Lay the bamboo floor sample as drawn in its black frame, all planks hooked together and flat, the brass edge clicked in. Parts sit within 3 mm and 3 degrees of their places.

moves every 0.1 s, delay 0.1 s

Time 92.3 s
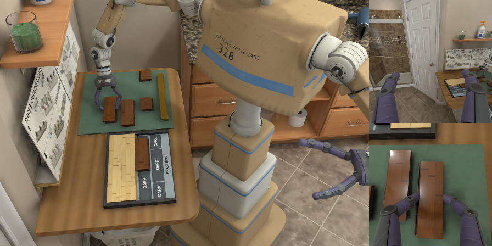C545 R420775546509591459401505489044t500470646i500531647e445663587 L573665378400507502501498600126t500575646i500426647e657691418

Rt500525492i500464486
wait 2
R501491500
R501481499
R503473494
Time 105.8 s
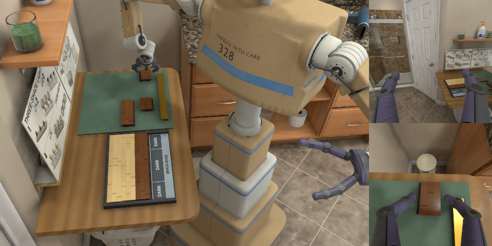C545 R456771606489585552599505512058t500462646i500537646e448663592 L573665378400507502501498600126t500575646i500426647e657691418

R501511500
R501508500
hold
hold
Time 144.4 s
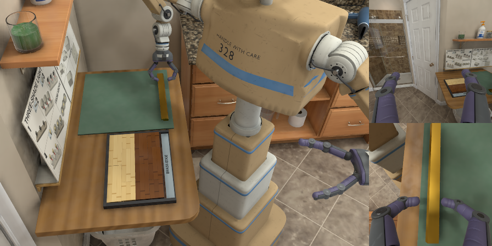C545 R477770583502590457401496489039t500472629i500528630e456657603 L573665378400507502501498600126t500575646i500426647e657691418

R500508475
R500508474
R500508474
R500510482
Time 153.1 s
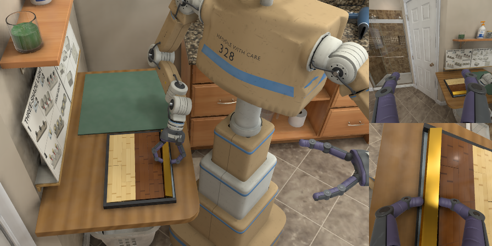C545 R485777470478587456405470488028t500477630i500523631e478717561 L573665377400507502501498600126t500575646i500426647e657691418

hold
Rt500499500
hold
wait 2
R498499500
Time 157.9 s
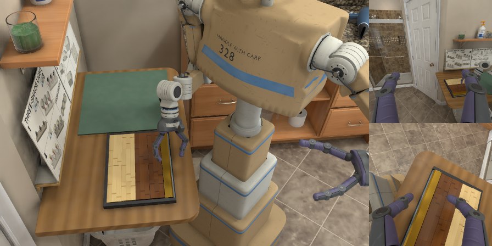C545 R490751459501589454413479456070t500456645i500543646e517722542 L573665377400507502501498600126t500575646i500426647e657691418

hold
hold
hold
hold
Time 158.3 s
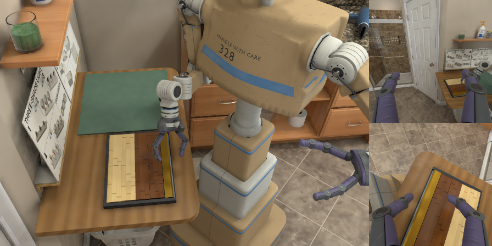C545 R490751458502589454413479456070t500456645i500543646e517722542 L573665377400507502501498600126t500575646i500426647e657691418

hold
hold
hold
hold
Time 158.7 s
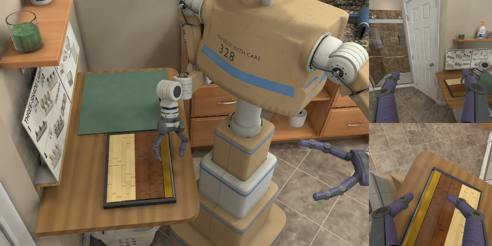C545 R490751458502589454413479456070t500456645i500543646e517722542 L573665377400507502501498600126t500575646i500426647e657691418

done
